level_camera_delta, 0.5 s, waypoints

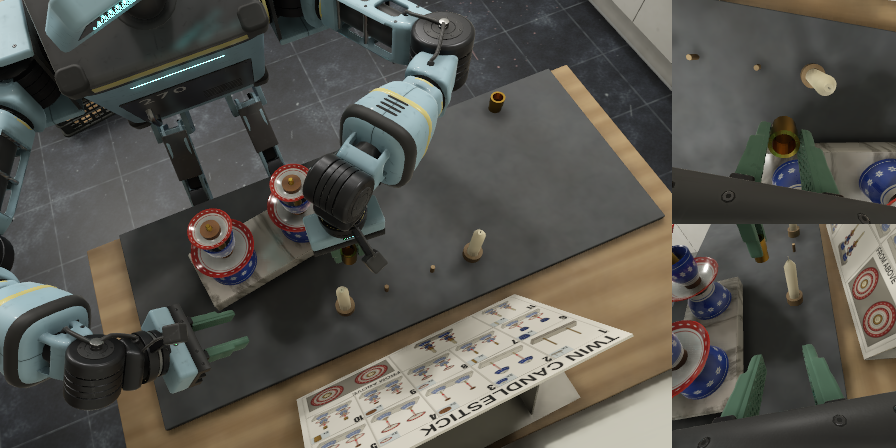R -224 785 204, 65 65 40, 53 0 -85, 39. L -44 791 333, 0 100 0, -95 0 -30, 28. Base. Camera 916, -7 90 44, 100 8 0

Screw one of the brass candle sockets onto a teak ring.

R500500500 L440383537500436500472 B500500500
